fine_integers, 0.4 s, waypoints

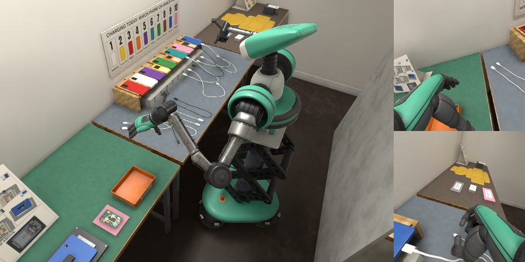R 567 -664 141, 42 -3 -91, -8 -100 0, 12, tips 17 28 107, 18 66 108, 7 44 74, -10 40 65, -21 39 59. L 435 428 203, 7 -16 -98, -91 -42 0, 96, tips 15 12 123, 21 -106 124, 4 -106 125, -13 -107 122, -28 -104 102. Base. Camera -71 1033 1014, 28 -64 -72, -89 -46 6
56660,-66428,14134,30476,-1157,6790,1156,1684,2814,10665,1753,6581,10795,655,4359,7363,-968,3988,6544,-2099,3890,5949,43524,42807,20323,25613,-16296,2277,9600,1511,1200,12309,2108,-10567,12423,402,-10621,12530,-1250,-10690,12154,-2811,-10439,10221,0,0,0

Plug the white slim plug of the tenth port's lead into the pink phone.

56069,-69000,2727,30460,-1164,6778,1201,1692,2806,10666,1771,6582,10812,655,4363,7377,-974,3989,6487,-2091,3953,5866,43585,42841,20275,25617,-16294,2262,9600,1511,1200,12309,2108,-10567,12423,402,-10621,12530,-1250,-10690,12154,-2811,-10439,10221,-1,3,0
